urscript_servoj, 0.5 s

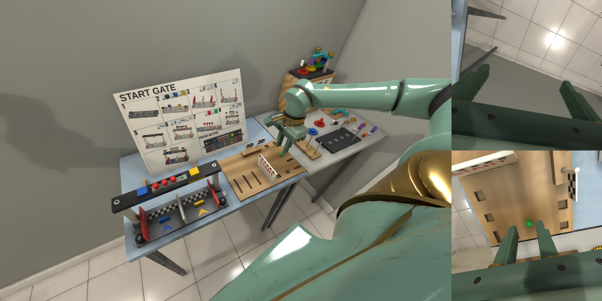R joints 100 89 -107 111 -122 87 -83, 379 -471 75, 0 1 -100, 99 -17 0, 28. L joints 141 58 -128 105 -102 100 -172, 474 338 250, 0 0 -100, 0 100 0, 110. Torso joints 277. Base. Camera 155 -46 531, 54 -39 -74, -58 -81 0
servoj([1.7375, 1.5568, -1.8689, 1.9425, -2.1238, 1.5265, -1.4487]) # right
rq_move(190) # right
servoj([2.4581, 1.0194, -2.2361, 1.8336, -1.7778, 1.7495, -3.0076]) # left
rq_move(0) # left
set_torso([0.277])
set_base([0.000, 0.000, 0.0000])

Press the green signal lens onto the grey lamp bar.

servoj([1.6821, 1.5443, -1.8959, 1.8808, -2.1016, 1.4200, -1.4478]) # right
